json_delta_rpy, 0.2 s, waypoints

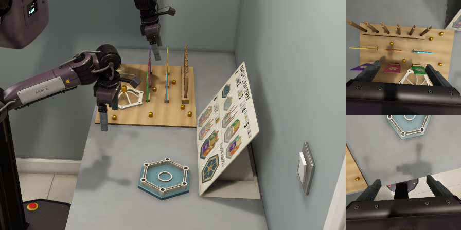R 370 -61 194, 0 0 -100, 0 -100 0, 110. L 425 429 192, 25 3 -97, 15 -99 1, 110. Base. Camera 768 -1345 1123, -13 82 -57, 98 18 4

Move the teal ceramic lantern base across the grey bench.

{"right": {"position": {"x": 0.4, "y": -0.4, "z": -32.6}}, "left": {"position": {"x": 0.6, "y": 0.3, "z": 1.1}}, "base": {"forward": 0.2, "left": -0.2, "turn_left": 0.0}}
